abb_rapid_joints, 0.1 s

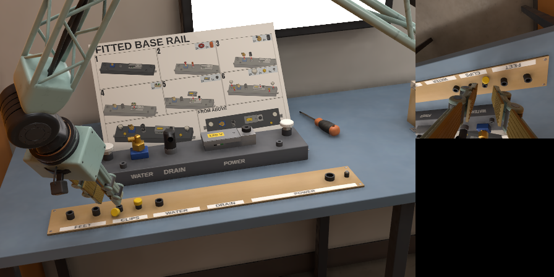R joints 28 53 91 -50 47 125, 707 -581 83, -24 -51 -83, 91 -42 -1, 34. Torso joints 152. Base. Camera 604 395 677, -12 -89 -45, -98 17 -6
MoveAbsJ [28.3,53.1,90.5,-50.3,47.1,124.9], vmax, fine, tool0;
g_MoveTo 34.2;
Set_torso [151.9];
Set_base [0.0,0.0,0.0];

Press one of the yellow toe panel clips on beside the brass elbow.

MoveAbsJ [28.4,53.5,91.3,-51.8,45.5,126.7], vmax, fine, tool0;
Set_base [-0.1,0.0,0.0];
